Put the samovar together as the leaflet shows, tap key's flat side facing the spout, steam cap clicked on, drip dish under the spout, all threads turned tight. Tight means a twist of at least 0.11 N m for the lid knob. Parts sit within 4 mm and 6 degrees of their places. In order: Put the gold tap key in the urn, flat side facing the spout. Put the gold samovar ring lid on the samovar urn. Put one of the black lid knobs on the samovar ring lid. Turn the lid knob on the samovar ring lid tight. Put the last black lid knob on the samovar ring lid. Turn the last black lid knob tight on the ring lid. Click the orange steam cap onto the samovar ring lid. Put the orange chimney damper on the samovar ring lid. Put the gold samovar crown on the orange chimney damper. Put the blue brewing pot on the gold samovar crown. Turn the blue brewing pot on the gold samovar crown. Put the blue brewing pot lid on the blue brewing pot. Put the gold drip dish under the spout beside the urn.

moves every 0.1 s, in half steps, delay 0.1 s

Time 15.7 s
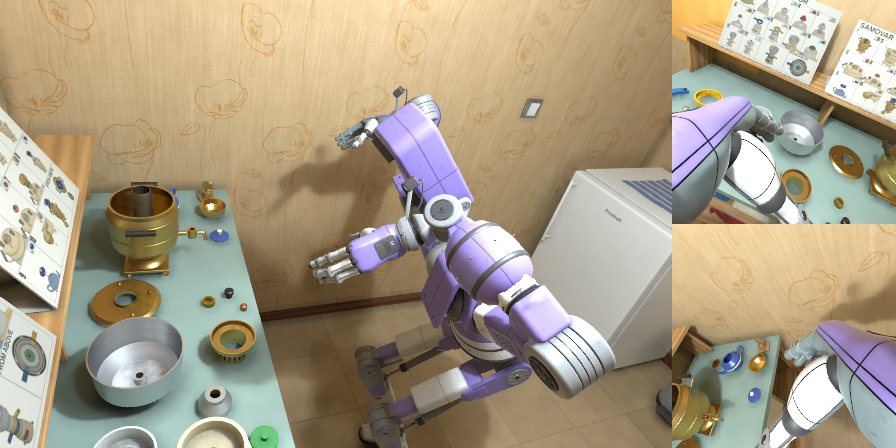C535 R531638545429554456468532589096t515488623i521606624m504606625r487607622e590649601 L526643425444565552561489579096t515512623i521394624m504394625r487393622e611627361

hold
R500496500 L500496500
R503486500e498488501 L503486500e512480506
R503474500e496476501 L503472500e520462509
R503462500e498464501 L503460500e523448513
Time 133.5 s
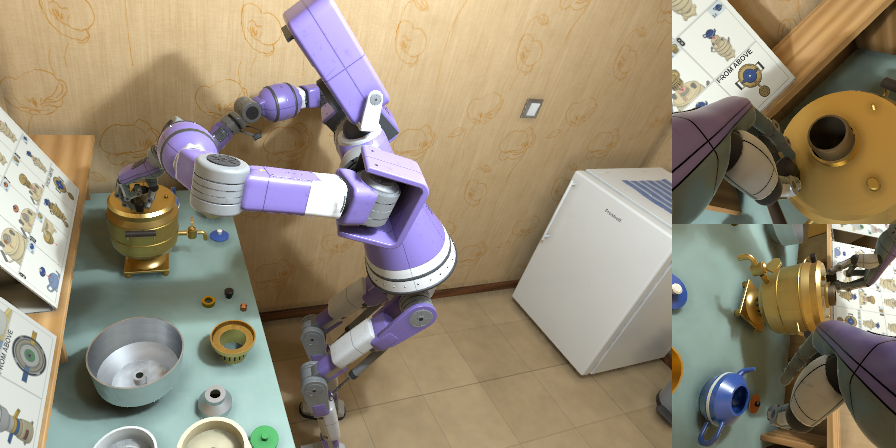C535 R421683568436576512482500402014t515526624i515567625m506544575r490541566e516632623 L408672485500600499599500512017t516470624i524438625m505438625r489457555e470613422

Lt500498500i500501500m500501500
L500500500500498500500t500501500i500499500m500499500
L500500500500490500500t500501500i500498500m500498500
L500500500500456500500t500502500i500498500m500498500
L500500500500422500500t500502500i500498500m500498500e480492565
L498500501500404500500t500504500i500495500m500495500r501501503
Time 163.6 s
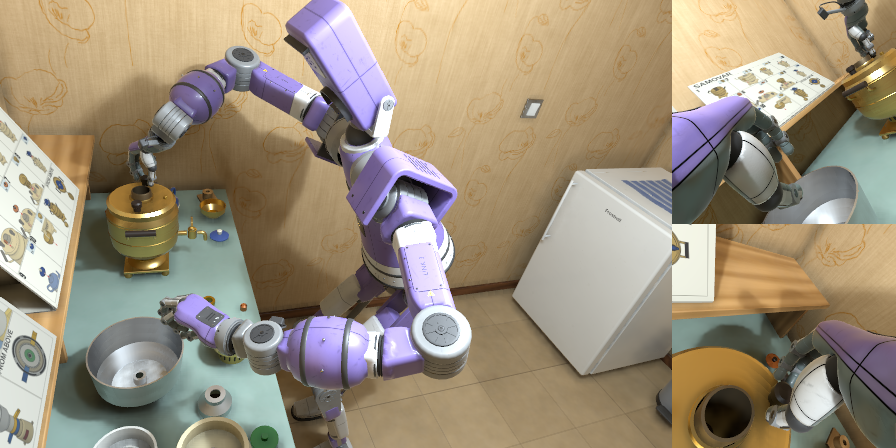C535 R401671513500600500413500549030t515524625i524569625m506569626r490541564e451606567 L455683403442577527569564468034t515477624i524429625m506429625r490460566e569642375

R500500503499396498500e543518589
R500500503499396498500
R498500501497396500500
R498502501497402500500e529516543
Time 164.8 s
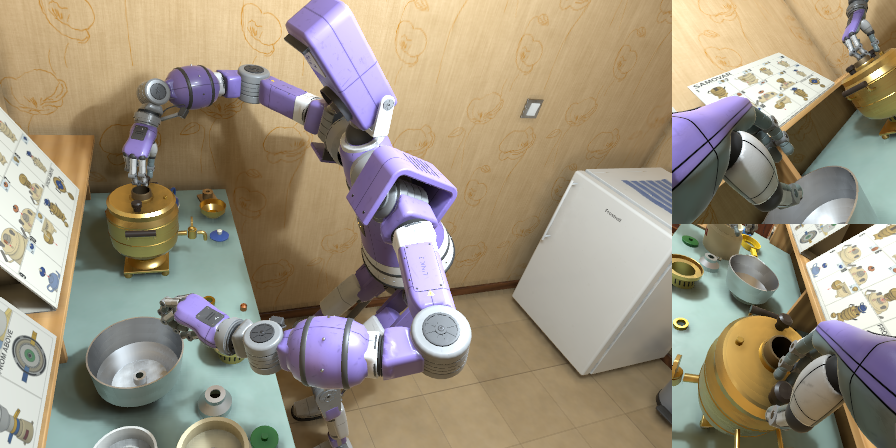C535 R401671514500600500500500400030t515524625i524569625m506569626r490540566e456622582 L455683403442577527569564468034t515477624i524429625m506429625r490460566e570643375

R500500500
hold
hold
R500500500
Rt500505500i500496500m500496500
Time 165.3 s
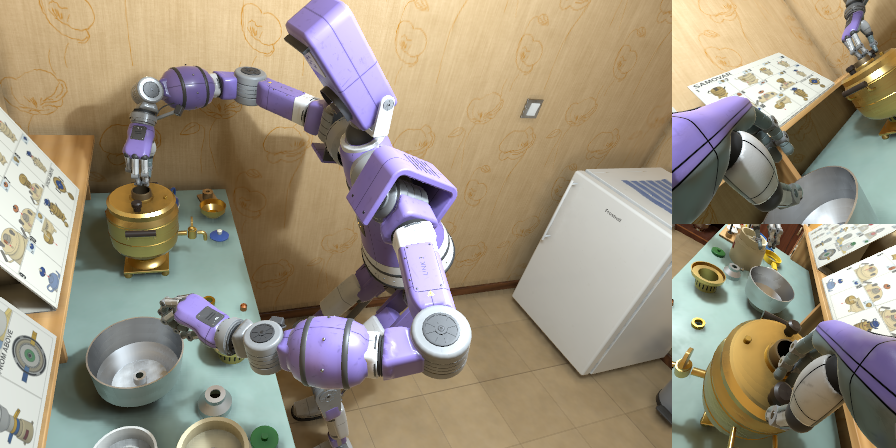C535 R401671514500600500504500400030t515524625i524569625m506569625r490540566e456622581 L455683403442577527569564468034t515477624i524429625m506429625r490460566e570643375

Rt500506500i500495500m500495500
Rt500506500m500494500
Rt500503500i499495500m500494500
Rt500500499i500495500m500499500
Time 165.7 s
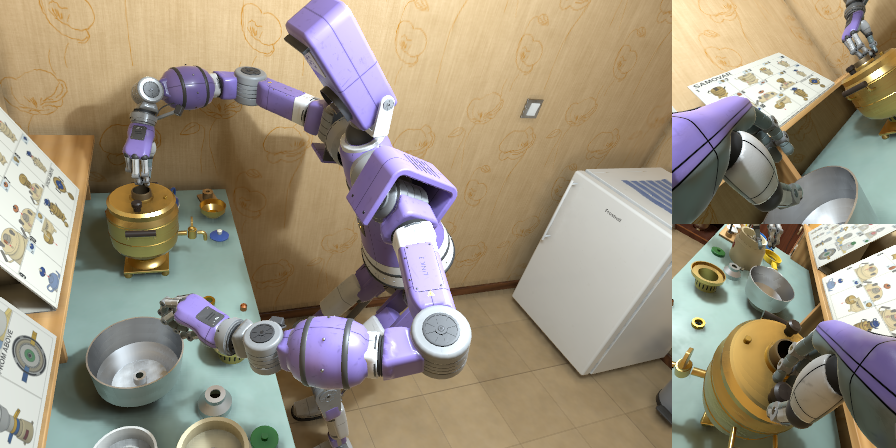C535 R401671514500600500504500400020t515528625i524564625m507564626r490540566e456622581 L455683403442577527569564468034t515477624i524429625m506429625r490460566e570643375

Ri500495500
Rt500507498i500499499m500496498
Rt501513497i499497498m500493497r500500498
R500500500500506500500t501516496i499496498m499492497r500500497
R500500500500526500500
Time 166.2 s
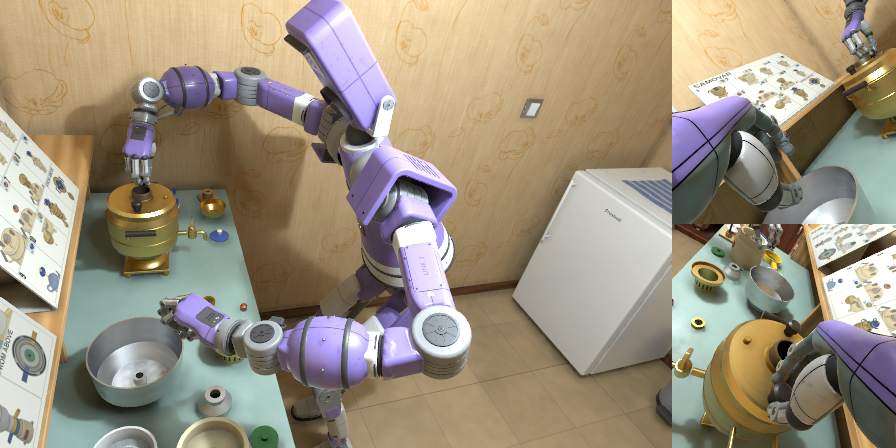C535 R401671514500600500504500400018t515529624i524562625m507563625r490540565e456622582 L455683403442577527569564468034t515477624i524429625m506429625r490460566e570643375

R500500500500550500500t501514497i499495499r500500497
R500500500500572500500r500500497
R500500500500584500500e530476538
R500500500500588500500t501515496i499493498m500491497r500500497
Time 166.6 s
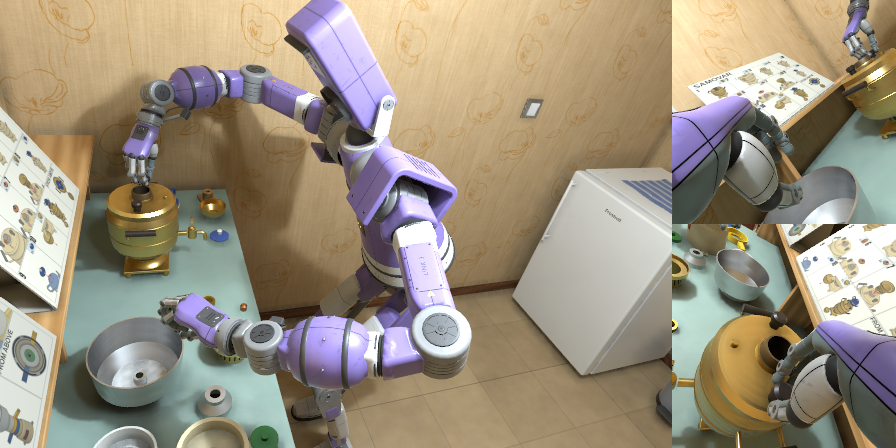C535 R401671514500600501465501406017t515530625i524562625m506563625r490540561e461620589 L455683403442577527569564468034t515477624i524429625m506429625r490460566e570642375

R499500498498588501500t501517495
R499500498498590501500t502518494i498492497m500490496r500501497
R500500500500594500500e493500488
R499500498500600500500r500501498
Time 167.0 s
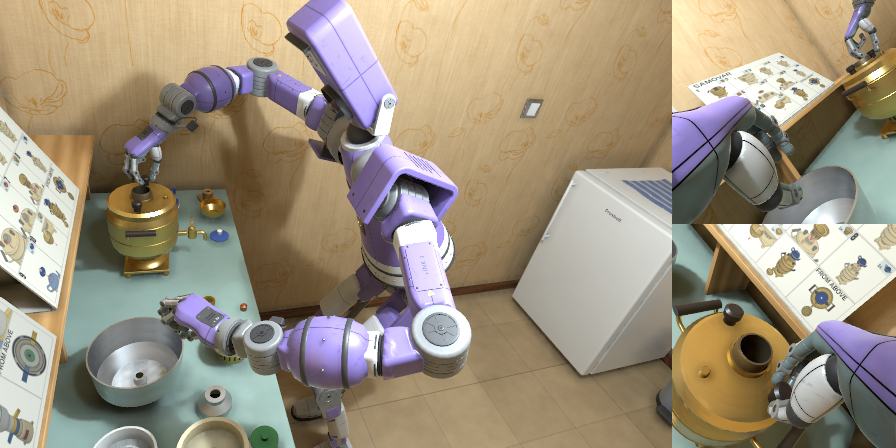C535 R402671514500600500417500445017t515531625i524562625m506563626r490541558e462617589 L455683403442577527569564468034t515477624i524429625m506429625r490460566e569642375

R497500500500606500500r500501499
R497500500500610500500
R497500500500612500500e454484419
R497500500501614502500e454476404
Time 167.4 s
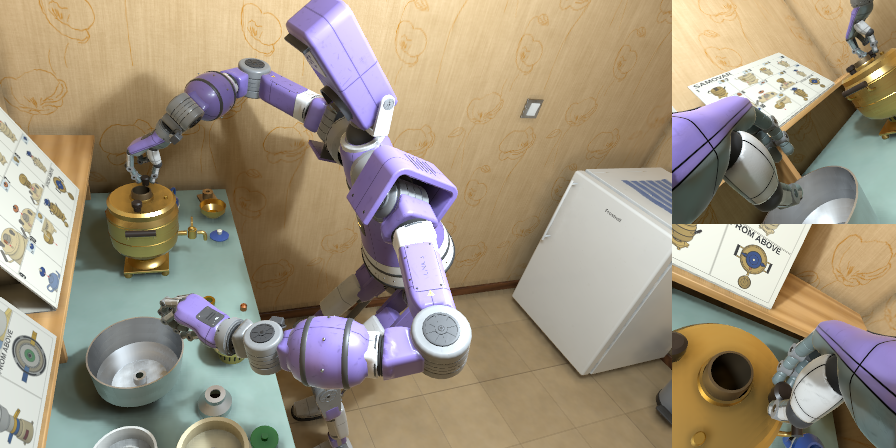C535 R401672514501600499401501516017t515531624i523562625m506563626r490542556e454616577 L455683403442577527569564468034t515477624i524429625m506429625r490460566e569642375

R500500500503614500500
R500500500502614499500e465494402
R500502500500614497500e474482400
R501502502502616499500e482462394
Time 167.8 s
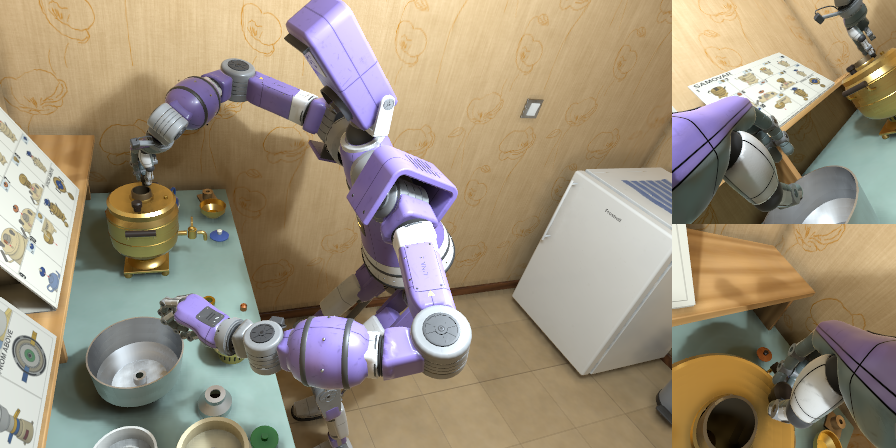C535 R401672514500600499434500576017t515530624i523562625m506563626r490542556e449614563 L455683403442577527569564468034t515477624i524429625m506429625r490460566e569642375

R501500502503614498500e493460395 Le500498500
R500500500502608499500e495488410
R500498500500570500500
R502500499500528500500
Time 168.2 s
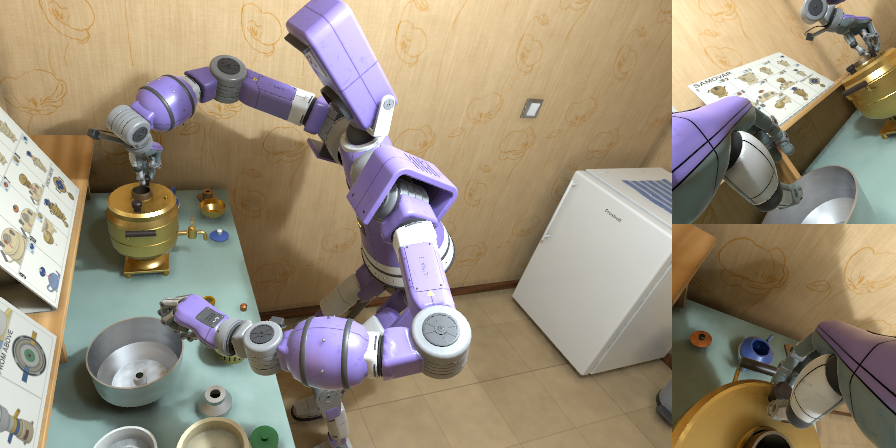C535 R401672514500600500517500599017t515531624i523562625m506563626r490542556e446609541 L455683403442577527569564468034t515477624i524429625m506429625r490460566e569642375

Rt500515496i499493498m500491497r500501499
Rt500512497i499495499m500493498
R500500500500500500500
Rt500510498i499495499m500494498
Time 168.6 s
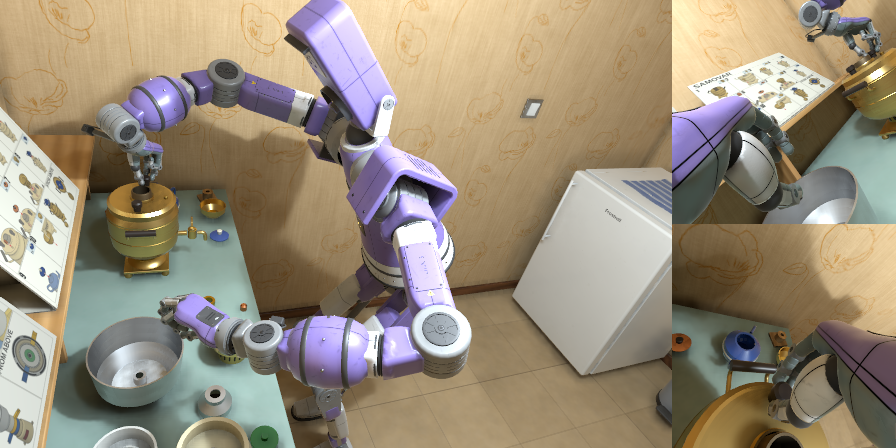C535 R401671514500600500522500598017t515530625i524562625m506563626r490543555e446609541 L455683403442577527569564468034t515477624i524429625m506429625r490460566e569642375

Rt500504499i500498499m500497499
Rt500499500i500500499m500500499
R500500500500498500500i500501500m500501500
R500500500500492500500t500499500i500502500m500502500
R499500498500458500500t500498500i500503500m500503500
R499500498500420500500t500495500i500505500m500506500r500499501e509472547
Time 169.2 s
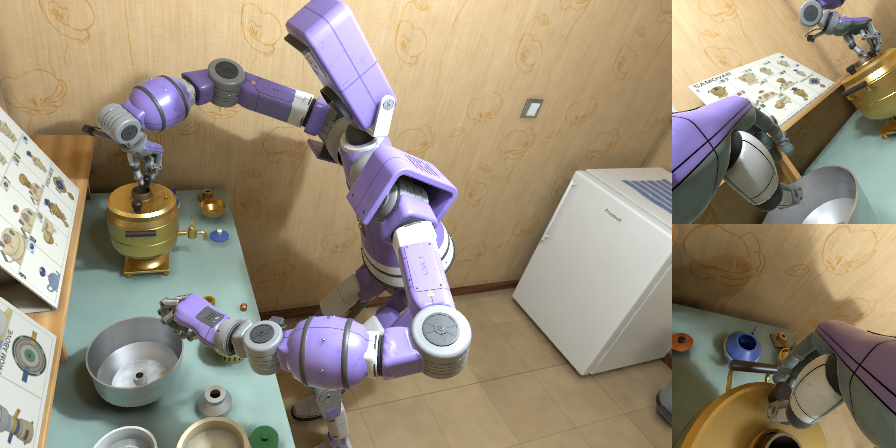C535 R401672514500600500510500599022t515528625i524565625m506566626r490543555e446608543 L455683403442577527569564468034t515477624i524429625m506429625r490460566e569642375

R500500500500402500500m500505499r500499505
R501500502500394500500m500503499r500497506
R500500500500396500500t500500499m500500499r500498507e521480581
R502498499500396500500m500499500r500499505
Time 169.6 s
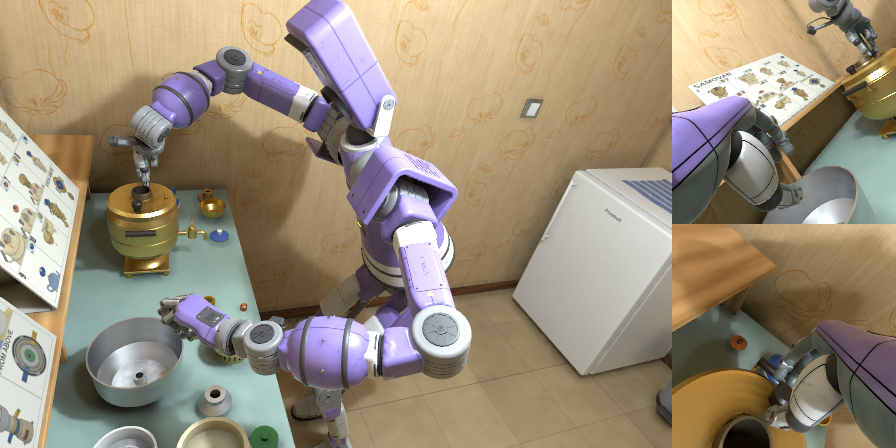C535 R401672514500600500441500581031t515524625i524569625m506570625r490540562e449603557 L455683403442577527569564468034t515477624i524429625m506429625r490460566e569642375

R502498499500396500500r500500504e530494589
R503500500499398498500
R501502502499394498500
R498500501499394498500r500500501
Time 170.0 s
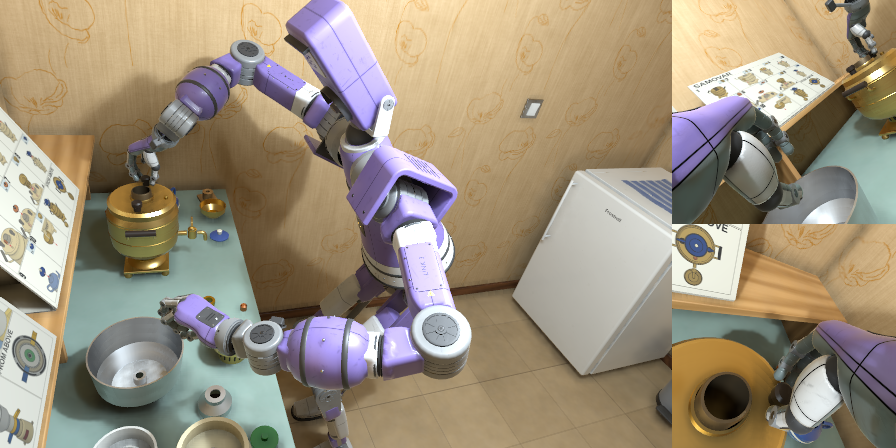C535 R401672513501600501402500520029t515525624i524569625m506569625r490540565e456604575 L455683403442577527569564468034t515477624i524429625m506429625r490460566e569642375

R498500501497396500500
R500500503497398500500
R500500503497406500500
R497500502497416500500
